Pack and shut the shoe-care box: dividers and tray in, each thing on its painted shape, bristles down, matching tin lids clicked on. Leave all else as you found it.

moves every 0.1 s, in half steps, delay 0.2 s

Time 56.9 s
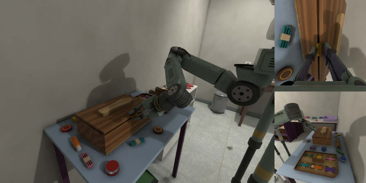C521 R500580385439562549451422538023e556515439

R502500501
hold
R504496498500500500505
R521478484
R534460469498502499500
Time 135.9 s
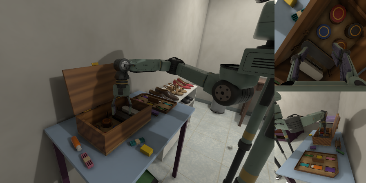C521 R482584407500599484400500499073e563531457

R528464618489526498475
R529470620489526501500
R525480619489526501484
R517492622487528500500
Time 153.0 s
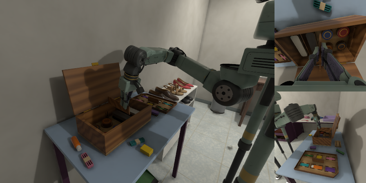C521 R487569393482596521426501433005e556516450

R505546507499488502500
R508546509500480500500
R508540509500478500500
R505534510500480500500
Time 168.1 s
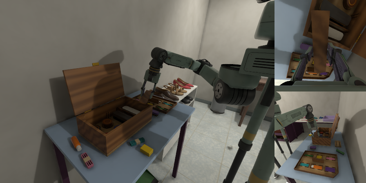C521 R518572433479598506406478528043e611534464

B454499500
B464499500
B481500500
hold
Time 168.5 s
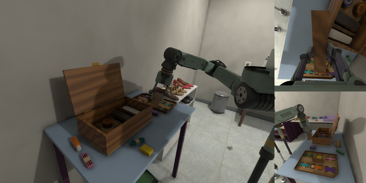C521 R535571419478597507407477528043e628533451

hold
hold
hold
hold
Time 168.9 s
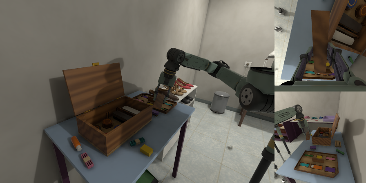C521 R535571419479598506406478528043e628533450

hold
R515512513500506503500
R535524527502512507500
R556538545505518512500
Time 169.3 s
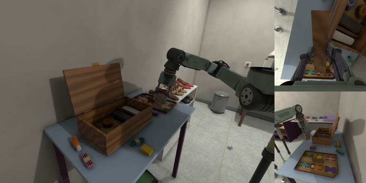C521 R536572420478597507407477529043e630534450

R568548559505524515500
R576556565507528516500
R576556565508528515500
R568554559510526513500
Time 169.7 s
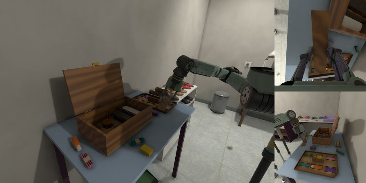C521 R551582432469594515417466544043e655545444

R559550554509522511500
R541540541506516508500e553540456
R528532529505512504500e534536469
R512518513e517518486
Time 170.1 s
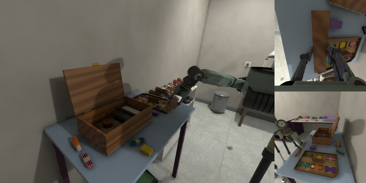C521 R562592442465590525427457553043e670554435

hold
R500500500500500500500
hold
R499502502
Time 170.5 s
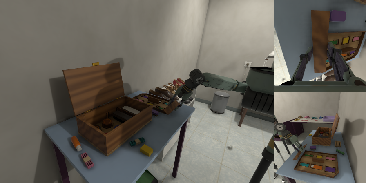C521 R565595445465589528430455555043e675558430

R492514509
R485528514499500502500
R488534511
R496530502
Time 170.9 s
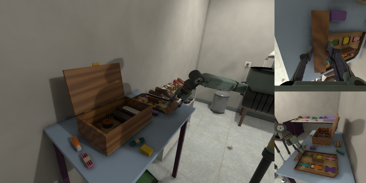C521 R564597446464589527430455555043e675559431

R500514500
R500504500
hold
hold
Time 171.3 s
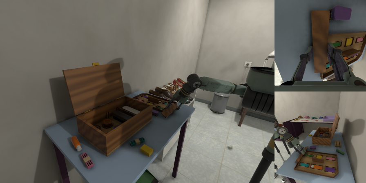C521 R563602447464589527430455555043e674562430

R500502500500498500510
R500502500500498500506
hold
hold
hold
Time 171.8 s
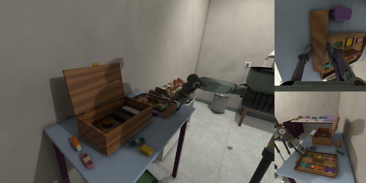C521 R563602447464589527430455555049e674562430

hold
R512470492500500500510
R521446484500504500500
R516454485498518499500
R505476491495534496500
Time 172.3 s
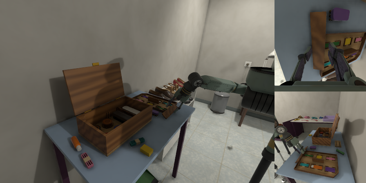C521 R565596445464589528430454556057e676559429

R498488493494544495500
R495490493494550495500
R492494493491556495500
R491496492491560495500e430452542
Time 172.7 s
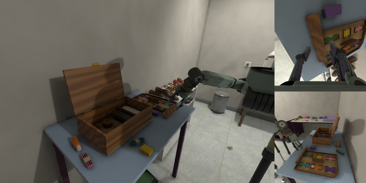C521 R565592443476591533450459576059e668554436

R488496492490570497500e428416541
R488494492489578498500e426394531
R489496491487580500500e432410521
R489496491487582500500e440434515
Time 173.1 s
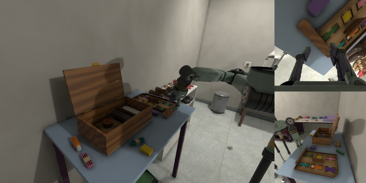C521 R563591442497594533495467594059e652538445

R487498491487582502500e446466511
R485498490488582505500e459462505
R487498491489582507500e470466501
R487496491491582508500
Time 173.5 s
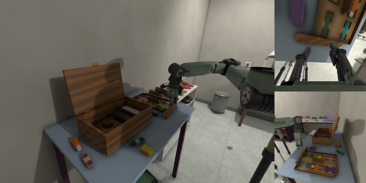C521 R560591440511597523546475585059e642529447

R484498489491584511500
R485500490492584512500
R485498490495584512500
R484498491498584511500
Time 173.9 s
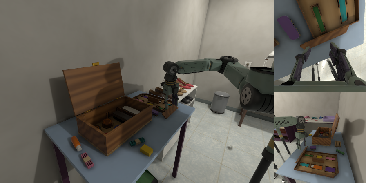C521 R557590438514599507589484543059e638525447

R484498491500582513500
R485498493500582513500e515504497
R487498494502574510500
R488498492503564508500
